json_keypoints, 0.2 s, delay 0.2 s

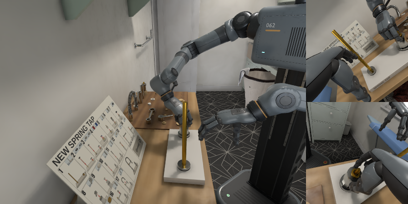R 487 -198 102, -19 -1 -98, -5 100 0, 25, tips 16 19 123, 26 75 125, 6 44 75, -13 40 67. L 541 46 185, 19 -18 -97, -68 69 -26, 96, tips 17 13 122, 29 -106 123, 6 -107 125, -18 -107 121. Base. Camera 983 374 570, -46 -78 -42, -85 53 -6
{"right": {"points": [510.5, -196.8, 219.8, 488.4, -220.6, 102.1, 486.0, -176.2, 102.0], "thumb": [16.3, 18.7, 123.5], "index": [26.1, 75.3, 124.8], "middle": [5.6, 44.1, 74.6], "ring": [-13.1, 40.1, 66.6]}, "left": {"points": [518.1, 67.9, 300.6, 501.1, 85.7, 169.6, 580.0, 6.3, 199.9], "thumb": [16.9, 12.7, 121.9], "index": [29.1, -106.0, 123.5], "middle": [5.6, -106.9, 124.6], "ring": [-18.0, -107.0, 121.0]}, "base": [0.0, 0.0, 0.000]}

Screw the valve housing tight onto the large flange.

{"right": {"points": [509.8, -202.5, 219.4, 484.8, -212.8, 101.7, 489.0, -185.3, 101.6], "thumb": [19.6, 50.2, 114.4], "index": [23.0, 43.1, 114.2], "middle": [5.6, 44.1, 69.4], "ring": [-13.2, 40.2, 61.1]}, "left": {"points": [518.2, 68.2, 300.5, 501.2, 85.9, 169.5, 580.1, 6.5, 199.9]}, "base": [0.0, -0.1, 0.000]}
